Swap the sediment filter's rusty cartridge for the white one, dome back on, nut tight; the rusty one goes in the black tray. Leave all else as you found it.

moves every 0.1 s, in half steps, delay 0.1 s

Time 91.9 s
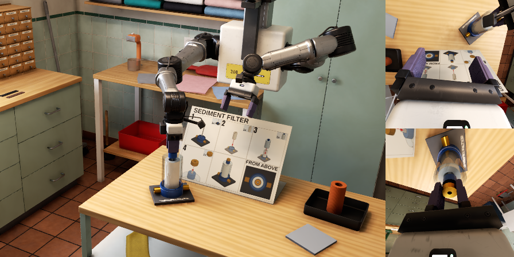C523 R489683630500600500507500400027e482632712 L544648639471587459418500557094e635585667

R500500500500614500500
R500500500500614500500
R499500498500616500500
R499500498500616500500
R499500498500616500500
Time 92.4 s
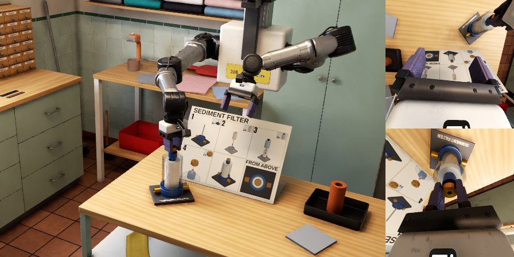C523 R489683631500600500416500446027e481632712 L544648639471587459418500557094e635585667

R499500498500616500500
R499500498500616500500
R499500498500614500500
R498500499500614500500
R498500499500616500500
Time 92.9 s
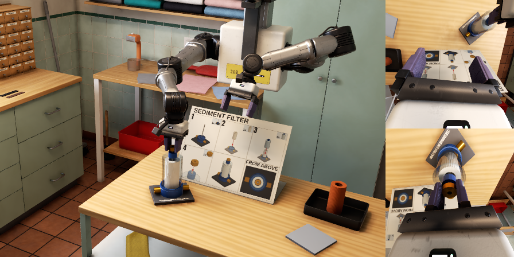C523 R489683631500600500418500557027e482632712 L544648639471587459418500557094e635585667

R498500499500616500500
R498500499500616500500
R498500499500616500500
R498500499500616500500
R498500499500616500500e502508499
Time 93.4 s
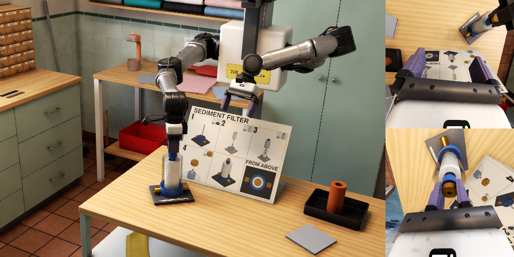C523 R489683630500600500500500600027e482633712 L544648639471587459418500557094e635585667

R498500501501616502500
R498500501501616502500
R498500501500608500500
R498500501500568500500
hold
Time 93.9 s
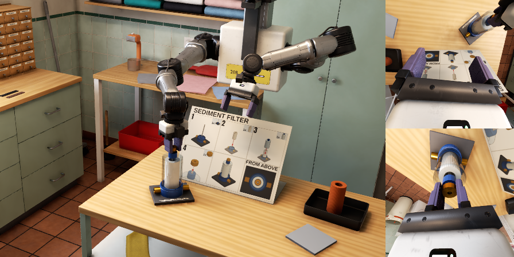C523 R489683630500600500587500550027e482634712 L544648638471587459418500557094e635585667

hold
hold
R498500501500500500511
hold
hold
hold
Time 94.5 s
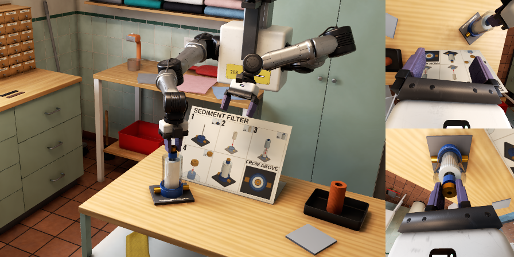C523 R489683630500600500592500540031e482634712 L544648638471587459418500557094e635585667

hold
hold
R500500500500474500500
R500500500500430500500
R500500500500398500500
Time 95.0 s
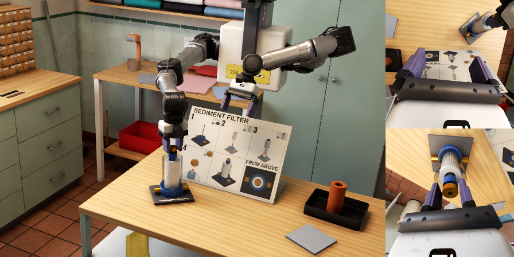C523 R489683630500600500585500553038e482634712 L544648638471587459418500557094e635585667

R500500500500386500500
R500500500500384500500
R500500500500384500500
R500500500500384500500
R500500500500384500500
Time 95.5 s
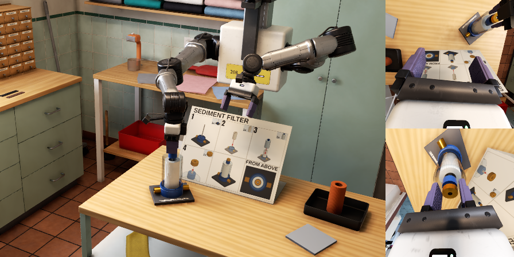C523 R489683630500600500486500599038e482633712 L544648638471587459418500557094e635585667

R500500500500384500500
R502500499500386500500
R502500499500386500500
R500500500500384500500
R500498500500384500500
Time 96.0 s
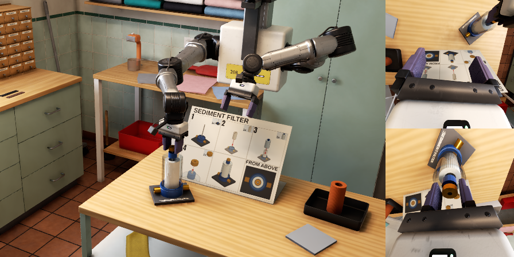C523 R489683630500600500410500544038e482633712 L544648638471587459418500557094e635585667

R500498500500386500500
R500500500500386500500
R498502501500386500500
R498500501500384500500
R500500500500384500500
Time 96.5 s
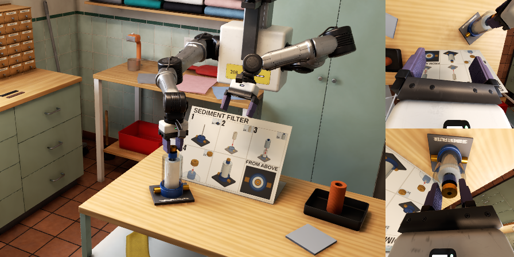C523 R489683630500600500418500443038e482632712 L544648638471587459418500557094e635585667

R500500500500386500500
R500500500500386500500
R500500500500384500500
R500500500502384499500
R500500500502410499479
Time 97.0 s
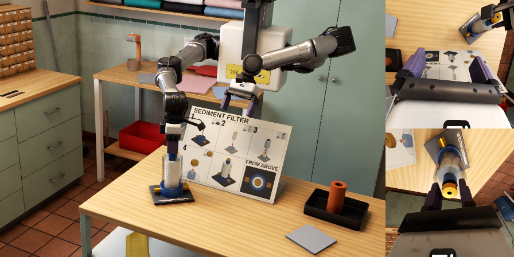C523 R489683630500600500511500401038e481632712 L544648638471587459418500557094e635585667

R500500500500456500500
hold
hold
hold
hold
